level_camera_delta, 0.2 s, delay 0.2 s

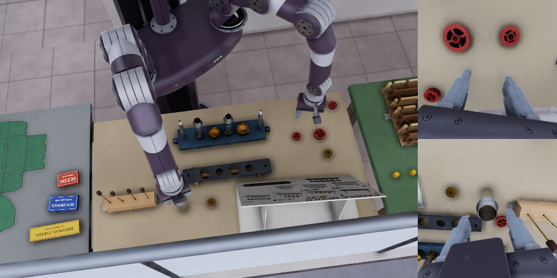R -167 1202 327, 0 100 1, -93 0 -36, 61. L 302 1307 666, 0 100 0, -99 0 14, 54. Base. Camera 2162, -5 91 40, 100 5 0

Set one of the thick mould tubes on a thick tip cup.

R499520503500500500500 L500500500 B500500500
